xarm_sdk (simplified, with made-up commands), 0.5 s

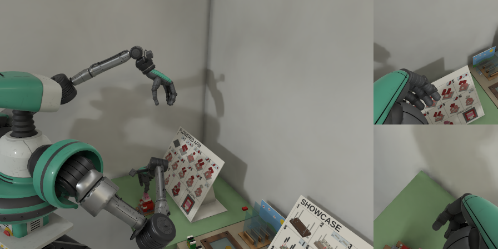R 449 -130 99, 6 11 -99, 48 87 13, 19, tips 15 24 124, 15 71 125, 7 43 74, -10 40 66, -21 40 59. L 509 -197 499, -27 -22 -94, -82 57 10, 45, tips 15 -17 124, 21 -77 125, 4 -77 125, -13 -77 122, -28 -80 109. Base. Camera -427 -862 878, 79 47 -38, 52 -85 3
right.set_servo_cartesian([448.5, -129.7, 99.3, 172.8, 0.0, 151.3])
right.set_gripper_position(164)
right.move_thumb(14.5, 23.6, 123.9)
right.move_index(15.1, 70.8, 125.1)
right.move_middle(6.6, 43.4, 74.3)
right.move_ring(-10.1, 40.0, 65.9)
right.move_little(-21.2, 39.6, 59.4)
left.set_servo_cartesian([508.8, -197.2, 499.1, 173.6, -19.6, -122.6])
left.set_gripper_position(397)
left.move_thumb(15.2, -17.1, 124.3)
left.move_index(20.8, -77.1, 124.9)
left.move_middle(3.7, -76.8, 125.0)
left.move_ring(-12.9, -77.4, 121.7)
left.move_little(-27.9, -79.6, 109.4)
base.move(0.0, 0.0, 0.0)

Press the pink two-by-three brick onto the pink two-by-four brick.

right.set_servo_cartesian([447.7, -128.1, 116.3, 172.0, -0.3, 151.3])
right.set_gripper_position(168)
right.move_thumb(15.3, 23.0, 124.5)
right.move_index(15.0, 71.3, 125.1)
right.move_middle(6.6, 43.6, 73.7)
right.move_ring(-10.2, 40.4, 65.6)
right.move_little(-20.8, 39.6, 59.5)
left.set_servo_cartesian([509.5, -197.2, 499.5, 173.6, -19.7, -122.6])
left.set_gripper_position(399)
left.move_thumb(15.1, -17.2, 124.3)
left.move_index(20.8, -77.6, 124.8)
left.move_middle(3.7, -76.7, 124.9)
left.move_little(-28.0, -79.3, 109.3)
base.move(0.3, 0.1, 0.0)
